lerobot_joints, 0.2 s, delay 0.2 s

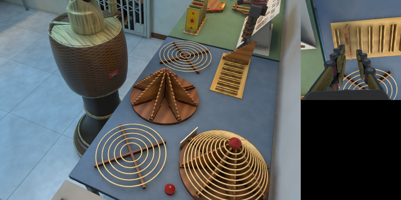R joints -50 57 12 47 0 64 29, 548 622 181, 0 -1 -100, 37 -93 0, 24. Torso joints 289. Base. Camera 987 -455 825, -50 46 -73, 67 74 0
{"j1.pos": -50.2, "j2.pos": 56.6, "j3.pos": 11.8, "j4.pos": 47.1, "j5.pos": -0.1, "j6.pos": 64.4, "j7.pos": 28.5, "grip.pos": 18, "t1.pos": 288.5, "forward.pos": 0.0, "left.pos": 0.0, "turn_left.pos": 0.0}

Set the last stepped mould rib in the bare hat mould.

{"j1.pos": -50.5, "j2.pos": 57.9, "j3.pos": 11.0, "j4.pos": 45.5, "j5.pos": -0.1, "j6.pos": 64.8, "j7.pos": 26.8, "grip.pos": 18, "t1.pos": 288.6, "forward.pos": 0.0, "left.pos": 0.0, "turn_left.pos": 0.0}
